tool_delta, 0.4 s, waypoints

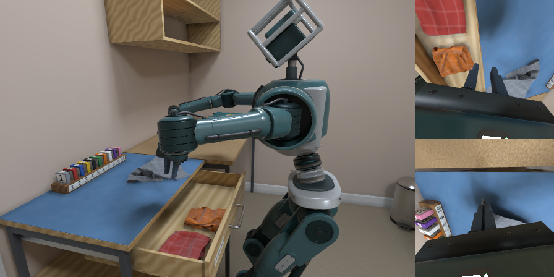R -249 422 1345, -32 94 9, 94 33 -6, 2. L -149 386 898, -16 96 22, -79 -26 55, 26. Base. Camera 1303, -1 27 96, 100 2 0

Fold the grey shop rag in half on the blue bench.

R503495502502501501498 L455528513505506470503 B500500500
